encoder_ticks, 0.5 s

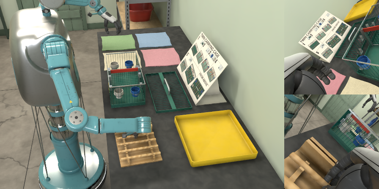R joints 2 51 3 79 96 -86 -97, 337 -420 837, 2 12 -99, 14 98 12, 6, tips 15 38 124, 21 58 126, 4 59 126. L joints 66 85 -66 114 94 -46 -13, 446 340 1043, 7 -5 -100, -78 62 -9, 56, tips 15 -12 125, 21 -82 126, 4 -82 126. Torso joints 362. Base. Camera 26 -1385 1855, 27 75 -60, 94 -34 -1
2068,2631,2080,2949,3140,1070,943,6,15,38,124,21,58,126,4,59,126,2804,3010,1294,3349,3122,1529,1899,56,15,-12,125,21,-82,126,4,-82,126,362,0,0,2048

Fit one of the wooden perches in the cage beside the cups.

2042,2664,2118,3023,3166,1055,1006,0,16,52,118,20,47,122,5,52,123,2804,3010,1294,3348,3122,1529,1898,55,15,-12,125,21,-82,126,4,-82,126,362,0,0,2048
